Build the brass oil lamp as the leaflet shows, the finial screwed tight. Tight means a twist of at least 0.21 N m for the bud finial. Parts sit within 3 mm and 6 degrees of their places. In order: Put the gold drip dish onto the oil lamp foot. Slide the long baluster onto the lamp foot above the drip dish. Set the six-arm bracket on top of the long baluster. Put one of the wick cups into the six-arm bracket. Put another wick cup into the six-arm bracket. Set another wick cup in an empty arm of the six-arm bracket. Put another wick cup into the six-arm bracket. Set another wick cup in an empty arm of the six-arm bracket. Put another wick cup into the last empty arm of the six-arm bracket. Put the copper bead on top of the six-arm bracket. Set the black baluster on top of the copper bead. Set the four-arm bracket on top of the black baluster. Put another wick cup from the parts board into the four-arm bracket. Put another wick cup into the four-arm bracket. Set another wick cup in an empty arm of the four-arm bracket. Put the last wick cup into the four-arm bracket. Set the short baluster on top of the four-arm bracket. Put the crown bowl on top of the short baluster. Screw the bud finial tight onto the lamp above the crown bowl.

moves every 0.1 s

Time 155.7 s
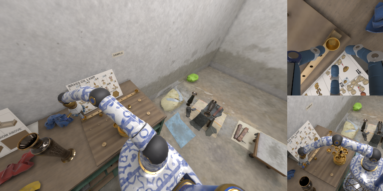C548 R373680353489599511429484569047t500469646i527516646m472516646e454589324

hold
hold
hold
hold
R500510500
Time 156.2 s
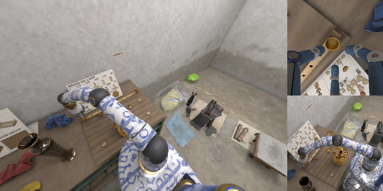C548 R373680353488599512430483569047t500469646i527516646m472516646e453589323

R500521500
R499525500
R500524500e498515503
R500520500e499514504
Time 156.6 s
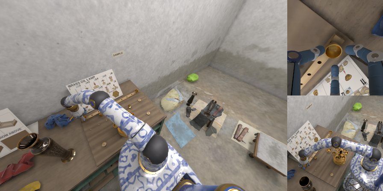C548 R373690353488599512430483569047t500469646i527516646m472516646e452595324

R500515500
R500508499
hold
R501500500
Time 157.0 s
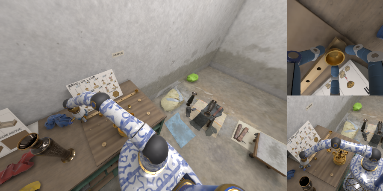C548 R373694353488599512430483569047t500469646i527516646m472516646e451597324

Rt500502500i498499500m502499500
Rt500504500i496498500m504498500
hold
Rt500504500i496498500m504498500
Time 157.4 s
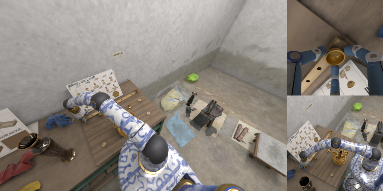C548 R373694353488599512430483569040t500472646i524514646m475514646e451597325

R500500500t500504500i496498500m504498500
Rt500504500m504498500
Rt500501500i497498499m503498499
Rt500504498i493496497m507496497
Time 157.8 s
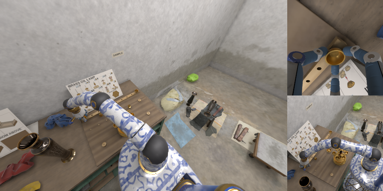C548 R373694353488599512430483569036t500474647i522513647m477513647e451597325

Rt500507497i490494495m511493495
Rt500508497
hold
hold
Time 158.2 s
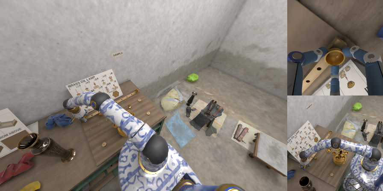C548 R373694353488599512430483569034t500475646i521512645m478512646e451597325

R500493500t500506498i494497498m508496497
R500487500t500505498i495497498m507496497
R500481500
R503477500500501500500i494497498
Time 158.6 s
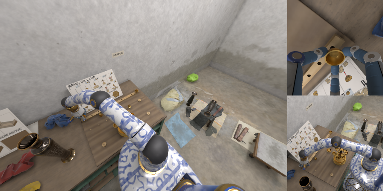C548 R373690353488599512430483569034t500474646i522512646m478513646e452594324

R515473498500505500500
R529470496500509500500
R538466494499512500500t500507498i493496498m508495497
R541464491499515499500t500508497i491495497m509494496
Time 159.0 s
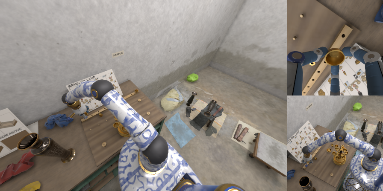C548 R386675351489598514441482579034t500475646i521512646m478513646e460577324

R540462489499517499500t500509497i490495496m510493496
R538460487499518499500
R535459486499519499500
R533459483500520499500i491494496
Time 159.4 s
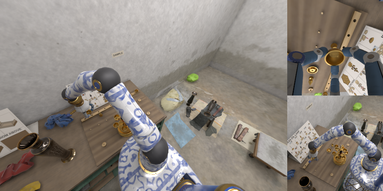C548 R402658346493598516464483592034t500475646i521512646m478512646e472557316

R531460481500520499500
R530461479499519499500
R531463477499519499500
R534466477499520498500
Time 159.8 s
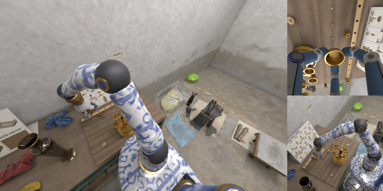C548 R415642337497598517492482598034t500475646i521512646m478512646e484543304

R539471478499520499500
R544477480499519499500
R549484483499519499500
R553491487499518499500
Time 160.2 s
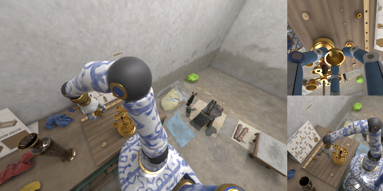C548 R435633329502599517520483597034t500475646i521512646m478512646e498534290

R555496491499517499500
R554499494500516498500
R545502497500512498500
R532504499499508499500
